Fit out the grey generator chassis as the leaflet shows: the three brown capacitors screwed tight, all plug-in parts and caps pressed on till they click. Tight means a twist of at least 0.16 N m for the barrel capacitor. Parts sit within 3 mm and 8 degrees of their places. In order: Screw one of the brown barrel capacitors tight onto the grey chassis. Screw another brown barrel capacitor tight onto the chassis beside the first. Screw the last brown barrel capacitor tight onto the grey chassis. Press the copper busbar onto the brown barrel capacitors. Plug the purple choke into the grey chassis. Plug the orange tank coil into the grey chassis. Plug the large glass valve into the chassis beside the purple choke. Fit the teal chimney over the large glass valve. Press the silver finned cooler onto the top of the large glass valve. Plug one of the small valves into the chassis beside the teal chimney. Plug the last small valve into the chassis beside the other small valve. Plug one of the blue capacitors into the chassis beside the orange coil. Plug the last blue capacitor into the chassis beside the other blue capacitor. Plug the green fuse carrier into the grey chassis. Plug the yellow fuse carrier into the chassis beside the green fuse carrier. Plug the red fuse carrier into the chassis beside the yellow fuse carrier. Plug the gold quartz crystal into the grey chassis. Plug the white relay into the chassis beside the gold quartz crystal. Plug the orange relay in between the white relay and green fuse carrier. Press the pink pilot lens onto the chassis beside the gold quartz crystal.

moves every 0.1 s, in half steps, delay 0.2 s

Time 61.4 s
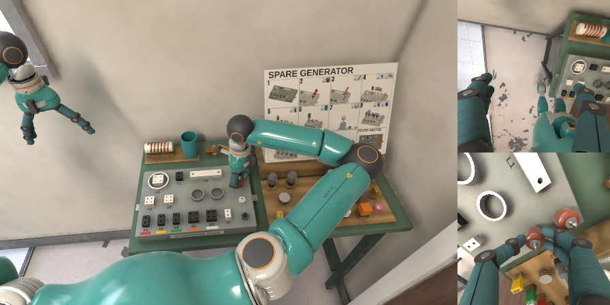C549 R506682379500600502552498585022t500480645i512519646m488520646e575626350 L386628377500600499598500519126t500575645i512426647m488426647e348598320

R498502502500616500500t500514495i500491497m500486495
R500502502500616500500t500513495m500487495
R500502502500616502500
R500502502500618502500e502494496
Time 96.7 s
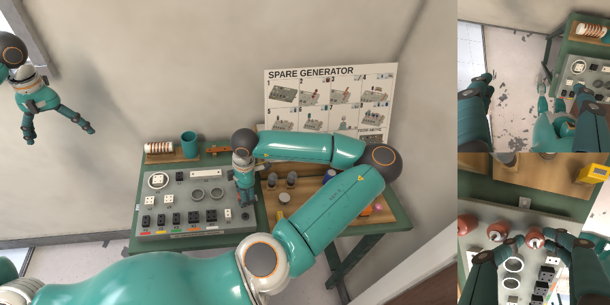C549 R507682365499600500552500415028t500477645i512522646m488523647e579618343 L386628377500600499598500519126t500575645i512426647m488426647e348598320

R498500498502386500500e498496500
R500500498502386500500
R500500498500386500500i500499499
R500500498500386500500
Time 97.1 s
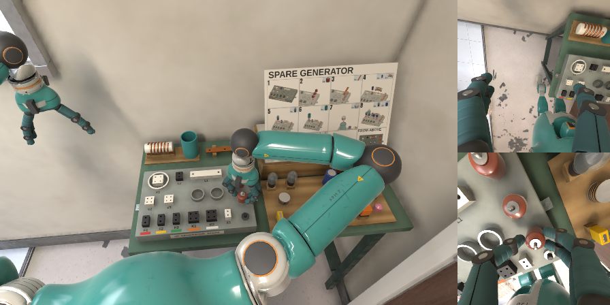C549 R507682365499600500597501474028t500477645i512522646m488523647e579618343 L386628378500600499598500519126t500575645i512426647m488426647e348598320

R500500500500384500500i500499499
R502500498500386500500e500498498
R500500498500386500500
R500500500500386502500
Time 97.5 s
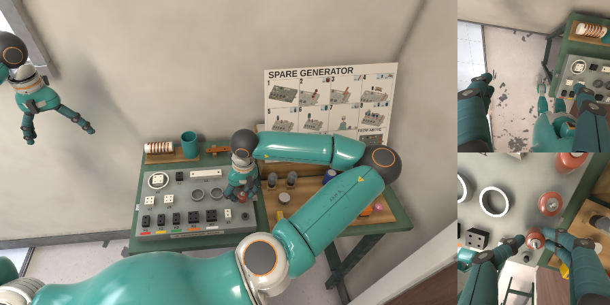C549 R507682364499600500576501566028t500477645i512522646m488523647e579619343 L386628377500600499598500519126t500575645i512426647m488426647e348598320

R502502500500384500500
R502500500500384500500
R502500500500384500500i500501501m500501500e500496498
R502500500500386500500
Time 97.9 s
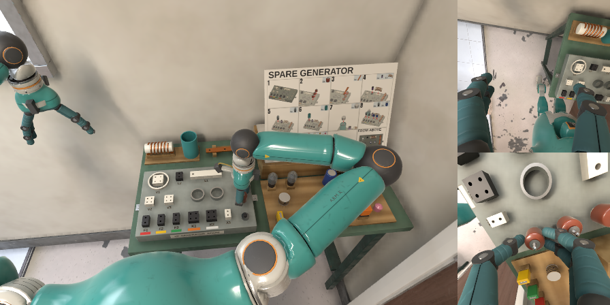C549 R508682364499600500510500599028t500477645i512521645m488523647e579619343 L386628377500600499598500519126t500575645i512426647m488426647e348598320

R502500502502386502500i500501500
R500500502500394502500
R500500502500434500500
R500500500500476498500t500500499
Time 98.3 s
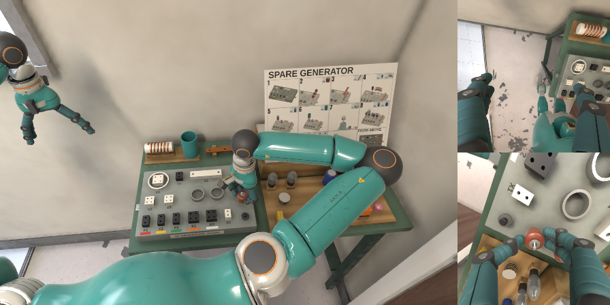C549 R508682364498600500424498565029t500477645i512522646m488524647e580620342 L386628377500600499598500519126t500575645i512426647m488426647e348598320

hold
hold
Rt500502501i500498501m500496500
R500500500500504502500t500502500i500499500m500496499
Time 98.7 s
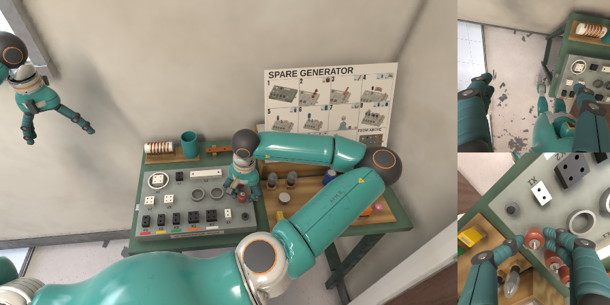C549 R508682364499600500413499549029t500477644i512522646m488524647e579620343 L386628377500600499598500519126t500575645i512426647m488426647e348598320

R500500500500508502500t500512496i500491497m500489496
R500500500500520500500t500523490i500482494m500482493
R498500500500556500500t500528486i500479492m500478491
R498500500500594500500i500480492e498496500
R498500500500610500500t500528486i500480492m500478491
